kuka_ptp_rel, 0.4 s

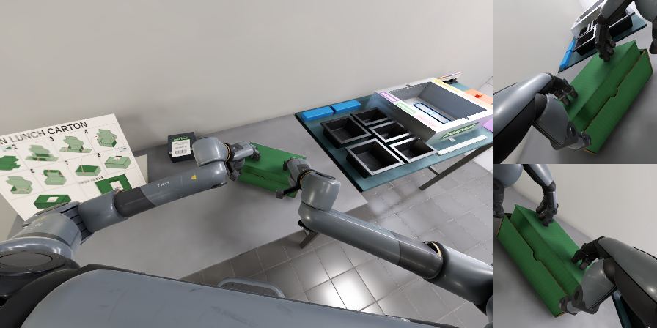R joints 23 55 -61 130 -1 -69 73, 489 -94 915, 20 2 -98, 97 16 20, 66, tips 17 7 124, 28 91 125, 6 87 124, -16 87 121. L joints 23 49 -49 121 24 -51 34, 530 65 913, 15 -10 -98, -80 57 -18, 68, tips 17 -7 124, 28 -94 124, 6 -89 124, -16 -87 121. Torso joints 698. Base. Head 8 52. Camera 124 11 1446, 61 9 -79, 14 -99 0

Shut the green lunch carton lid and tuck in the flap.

R: PTP_REL {A1 1.25, A2 0.01, A3 -0.13, A4 -2.12, A5 6.61, A6 1.60, A7 -3.60}
R: GRIP(64.4)
R: SET_index({index_x -0.8, index_y -1.1, index_z -0.1})
R: SET_middle({middle_x 0.0, middle_y -0.2, middle_z 1.0})
L: PTP_REL {A1 3.12, A2 -0.36, A3 -2.11, A4 -2.94, A5 5.63, A6 -1.74, A7 -3.55}
L: GRIP(64.2)
L: SET_index({index_x -0.8, index_y 5.9, index_z -0.3})
L: SET_middle({middle_x 0.0, middle_y 1.6, middle_z 0.8})
